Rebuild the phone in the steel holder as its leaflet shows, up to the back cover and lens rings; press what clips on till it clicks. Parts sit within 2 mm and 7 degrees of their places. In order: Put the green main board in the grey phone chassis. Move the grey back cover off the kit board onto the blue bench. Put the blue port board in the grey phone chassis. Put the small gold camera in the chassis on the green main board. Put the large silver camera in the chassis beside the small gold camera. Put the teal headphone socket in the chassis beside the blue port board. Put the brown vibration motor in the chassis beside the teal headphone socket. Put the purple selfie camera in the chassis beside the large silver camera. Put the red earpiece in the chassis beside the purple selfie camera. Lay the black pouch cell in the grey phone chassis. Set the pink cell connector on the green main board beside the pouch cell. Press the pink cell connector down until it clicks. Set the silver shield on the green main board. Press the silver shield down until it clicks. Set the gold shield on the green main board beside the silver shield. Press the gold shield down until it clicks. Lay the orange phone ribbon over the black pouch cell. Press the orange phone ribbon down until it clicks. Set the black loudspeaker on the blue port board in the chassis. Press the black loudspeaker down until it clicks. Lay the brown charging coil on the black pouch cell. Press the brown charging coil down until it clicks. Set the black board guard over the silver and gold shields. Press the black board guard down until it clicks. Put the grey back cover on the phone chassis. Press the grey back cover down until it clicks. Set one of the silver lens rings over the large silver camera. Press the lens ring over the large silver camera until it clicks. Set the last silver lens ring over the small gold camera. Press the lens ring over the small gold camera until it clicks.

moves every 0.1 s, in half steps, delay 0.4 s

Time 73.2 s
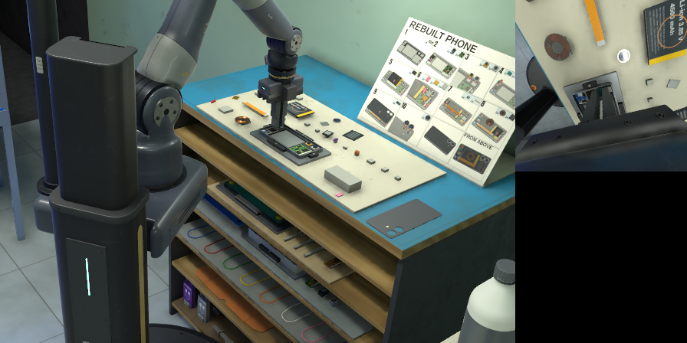C531 R526717668500600499580501560008e488592630

R499500499
hold
hold
hold
R501494499500500500503
R506486497500498500500
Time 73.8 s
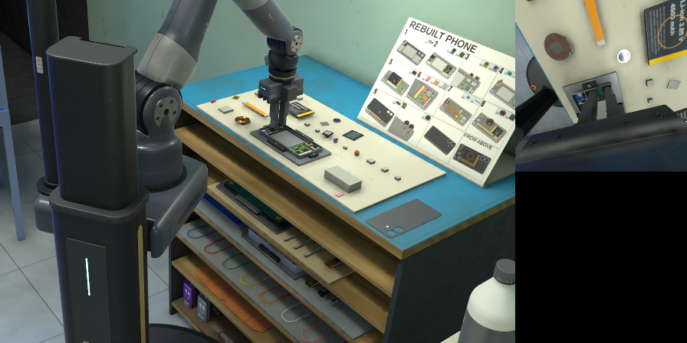C531 R526717668499600500580501561017e489593630

R522478488500494500500
R541474478500488500500
R561480468500482500500
R573488461500478500500
R580496456500476500500
R584498455500476500500
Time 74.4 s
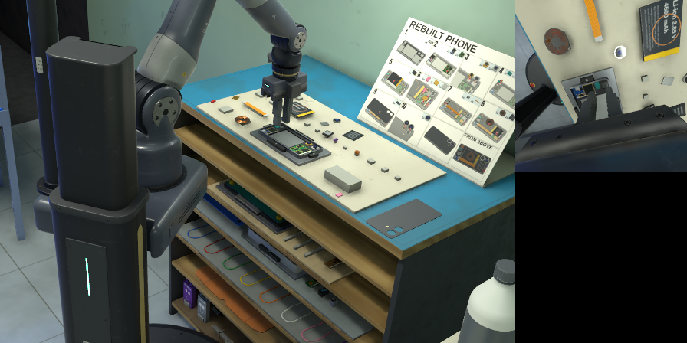C531 R529714666499600500577501563020e488592628

R583500456500476500500
R581500458500474497500
R581502458500474497500
R579506458499476499500
R573510461500478500500
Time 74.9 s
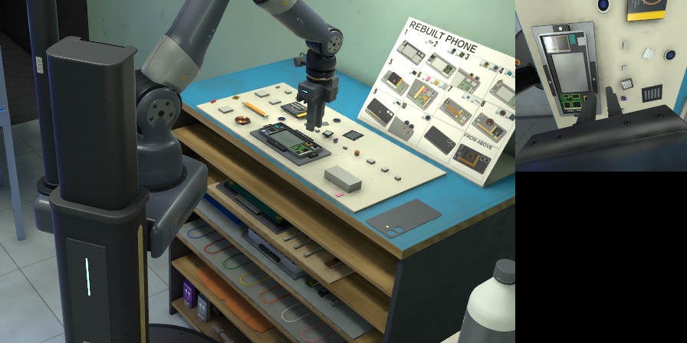C531 R550711655499600500562501578020e497594623

R562512467500480500500
R541508478499488499500
R518504489499494499500
R506502497
hold
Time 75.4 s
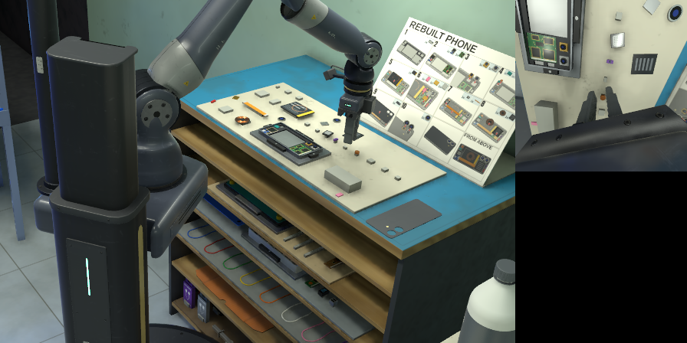C531 R571713644499600500543500590020e509601619

R501500499
hold
hold
R497498500
hold
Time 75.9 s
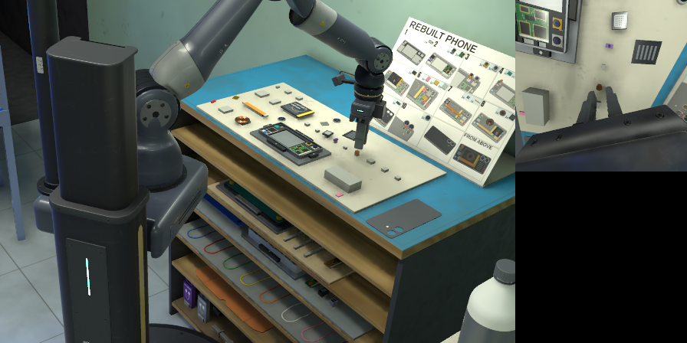C531 R575715642499600499539501592020e513604618

hold
hold
R497498500
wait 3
R496508499
R493516499
R491518498
R494516497
R499512499
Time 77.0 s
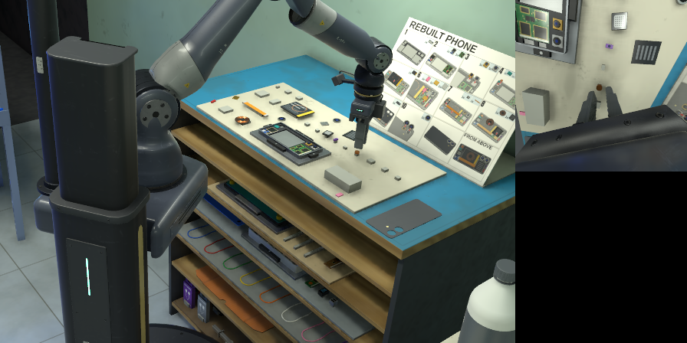C531 R575715642499600499539501592020e513604618

R499508499
hold
hold
R497498500501500499489
hold
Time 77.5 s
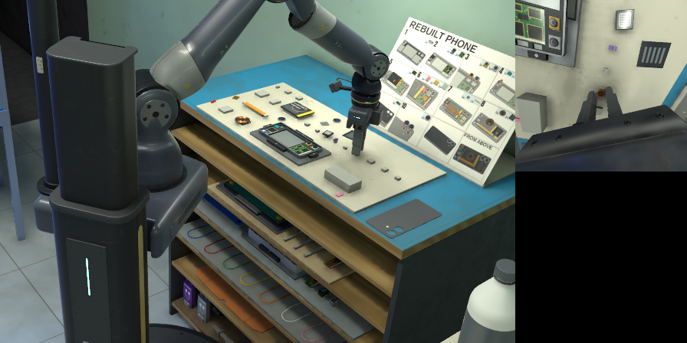C531 R574719642499600499539501592020e514605618

R500498500500500500500
hold
hold
hold
R499494499
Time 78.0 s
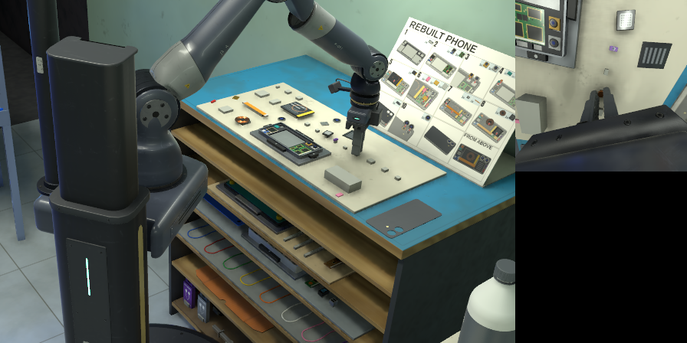C531 R574719642500600500539500592011e514605618

R496486502500500500496
R485476508
R470468516
R449466530
R431472540
R420484547
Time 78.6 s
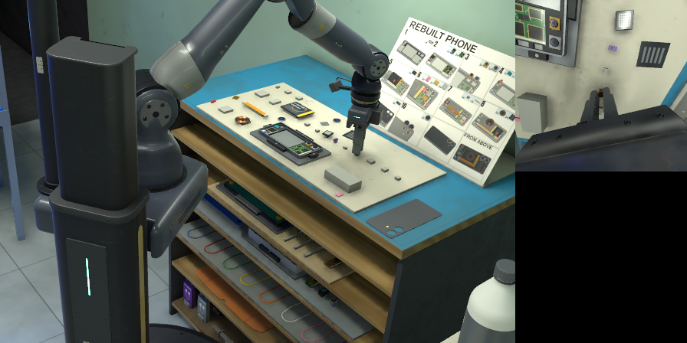C531 R574718642500600500539500592011e514605618

R420494547
R419498548
R419498548
R419502548
R420508547
